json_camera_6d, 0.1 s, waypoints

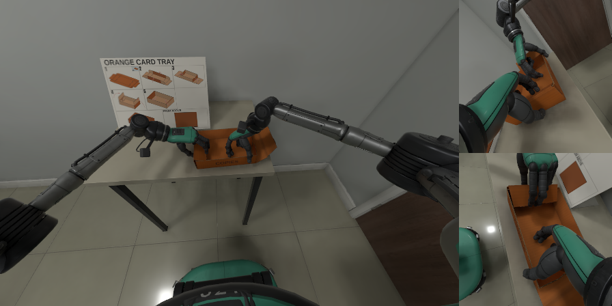R 39 14 595, 10 85 52, -76 -27 59, 74, tips 15 2 125, 24 92 125, 6 91 125, -10 40 66, -21 39 60. L -119 -3 604, 34 55 76, -92 34 16, 41, tips 15 -19 124, 24 -74 126, 7 -75 126, -10 -40 66, -21 -39 60. Camera 491, 1 -65 -76
{"right": {"position": [0.039, 0.014, 0.595], "rotation": [-0.641, 0.452, -0.620, -0.761, -0.270, 0.590], "gripper": 0.074, "thumb": [0.015, 0.002, 0.125], "index": [0.024, 0.092, 0.125], "middle": [0.006, 0.091, 0.125], "ring": [-0.010, 0.040, 0.066], "little": [-0.021, 0.039, 0.060]}, "left": {"position": [-0.119, -0.003, 0.604], "rotation": [0.173, 0.763, -0.623, -0.924, 0.345, 0.165], "gripper": 0.041, "thumb": [0.015, -0.019, 0.124], "index": [0.024, -0.074, 0.126], "middle": [0.007, -0.075, 0.126], "ring": [-0.010, -0.040, 0.066], "little": [-0.021, -0.039, 0.060]}}

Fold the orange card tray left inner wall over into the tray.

{"right": {"position": [0.043, 0.024, 0.604], "rotation": [-0.647, 0.441, -0.622, -0.753, -0.238, 0.614], "gripper": 0.079, "thumb": [0.014, 0.003, 0.125], "index": [0.024, 0.091, 0.125], "middle": [0.003, 0.105, 0.126], "ring": [-0.010, 0.040, 0.066], "little": [-0.021, 0.039, 0.060]}, "left": {"position": [-0.122, -0.002, 0.606], "rotation": [0.164, 0.762, -0.627, -0.925, 0.340, 0.171], "gripper": 0.042, "thumb": [0.015, -0.018, 0.125], "index": [0.025, -0.074, 0.126], "middle": [0.007, -0.075, 0.125], "ring": [-0.010, -0.039, 0.066], "little": [-0.021, -0.039, 0.059]}}
